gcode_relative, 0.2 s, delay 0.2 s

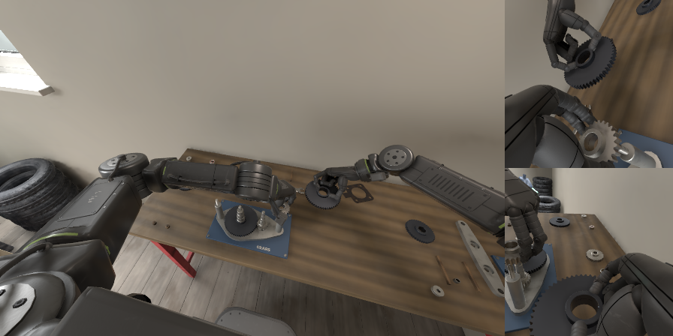R 498 -118 978, -42 30 -85, 59 81 0, 20, tips 15 17 92, 15 61 92, 5 38 52, -8 36 47, -18 35 43. L 419 1 978, 0 0 -100, -80 60 0, 39, tips 14 -11 105, 20 -64 106, 4 -63 105, -9 -36 47, -18 -35 43. Base. Camera 134 20 1427, 67 16 -72, 23 -97 0

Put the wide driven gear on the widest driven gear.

T1 G91 G1 X0.0 Y0.0 Z0.0 A0.0 B0.0 C0.0 S4.9
T1 M100 (thumb) 0.9 -0.8 0.1
T2 G91 G1 X0.0 Y0.0 Z0.0 A0.0 B0.0 C0.0 S24.6
M100 (base) -1.9 19.0 0.0
